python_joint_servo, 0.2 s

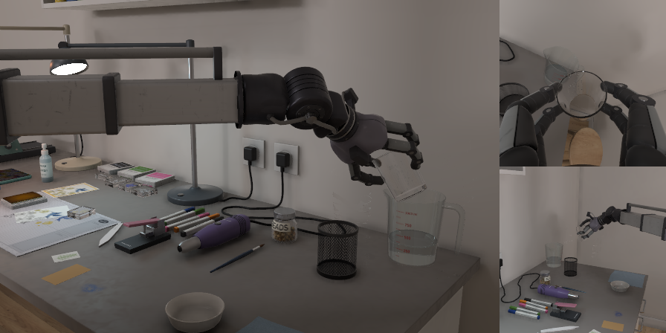R joints 86 122 150 36 -40 9, 202 -932 255, 43 -74 -52, -52 -68 52, 56, tips 19 -38 146, 18 35 146, -18 33 146, -18 -36 146. Torso joints 804. Camera -660 -611 474, 97 -7 -25, -7 -100 -1
arm.servo_j([1.509, 0.122, 0.150, 0.629, -0.706, 0.149])
arm.gripper.move(0.056)
arm.move_thumb(0.019, -0.038, 0.146)
arm.move_index(0.018, 0.035, 0.146)
arm.move_middle(-0.018, 0.033, 0.146)
arm.move_ring(-0.018, -0.036, 0.146)
torso.move(0.804)

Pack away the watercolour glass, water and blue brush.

arm.servo_j([1.559, 0.097, 0.125, 0.733, -0.817, 0.147])
arm.gripper.move(0.042)
arm.move_thumb(0.019, -0.011, 0.140)
arm.move_index(0.018, -0.004, 0.133)
arm.move_middle(-0.018, -0.005, 0.133)
arm.move_ring(-0.018, 0.005, 0.132)
